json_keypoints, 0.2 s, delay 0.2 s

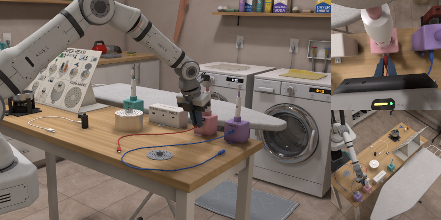R 767 -62 51, 35 8 -93, 23 -97 0, 10. Base. Camera -149 -1018 434, 61 76 -25, 78 -62 2
{"arm": {"points": [724.6, -72.1, 162.9, 763.1, -47.3, 50.9, 770.1, -76.8, 50.9]}, "base": [0.0, 0.0, 0.000]}

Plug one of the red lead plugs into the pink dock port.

{"arm": {"points": [737.5, -69.4, 162.7, 777.6, -49.5, 50.8, 782.2, -69.2, 50.8]}}
